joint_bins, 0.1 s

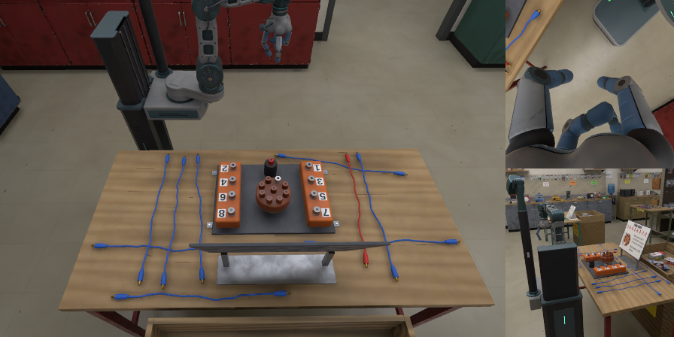R joints 22 -30 -4 94 -29 90 -53, 500 14 341, 0 0 -100, 0 100 0, 85, tips 0 -51 158, 32 0 163, 0 52 158, 24 0 99. Torso joints 570. Base. Camera 395 -1141 990, 0 62 -78, 100 0 0

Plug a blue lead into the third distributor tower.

130 130 117 142 145 126 111 134 128 128 128 125 128 127 128 128 128 128 128 128 129 128 128 128
